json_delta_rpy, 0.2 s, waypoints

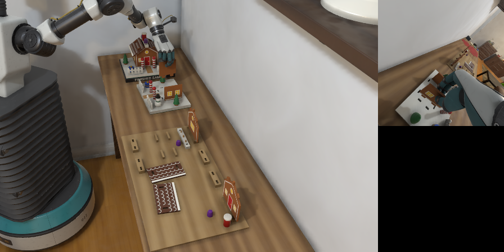R 440 -569 146, 0 -1 -100, -57 -82 1, 2, tips 15 38 124, 23 55 124, 6 53 126, -10 43 56, -22 42 51. Base. Camera -964 -1238 955, 74 29 -60, 39 -92 3

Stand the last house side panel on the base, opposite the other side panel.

{"arm": {"position": {"x": -5.4, "y": 3.6, "z": -36.1}, "rotation": {"roll": 0.0, "pitch": 0.1, "yaw": -5.0}, "grip": 0.00, "thumb": {"thumb_x": -0.1, "thumb_y": 10.9, "thumb_z": -3.9}, "index": {"index_x": -0.6, "index_y": -4.0, "index_z": -1.8}, "middle": {"middle_x": -0.3, "middle_y": -7.8, "middle_z": -4.3}, "ring": {"ring_x": -0.1, "ring_y": 0.2, "ring_z": -0.3}, "little": {"little_x": 0.3, "little_y": 0.1, "little_z": 0.1}}, "base": {"forward": 0.0, "left": -0.1, "turn_left": 0.0}}
